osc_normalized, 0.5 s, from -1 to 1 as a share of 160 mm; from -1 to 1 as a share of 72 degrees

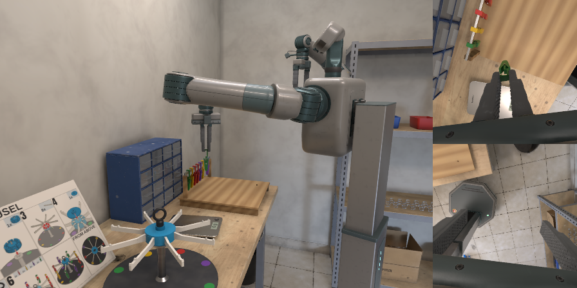R 338 -354 548, 0 0 -100, 0 -100 0, 128. L 536 223 287, 1 0 -100, -64 -77 -1, 15. Base. Camera -336 1221 571, 62 -76 -19, -78 -63 0

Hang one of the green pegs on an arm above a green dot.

[-0.001, 0.006, 0.002, 0.000, 0.000, 0.000, -1.00, -0.552, 0.757, 0.001, 0.000, 0.001, 0.240, 1.00, 0.000, 0.000, 0.000]
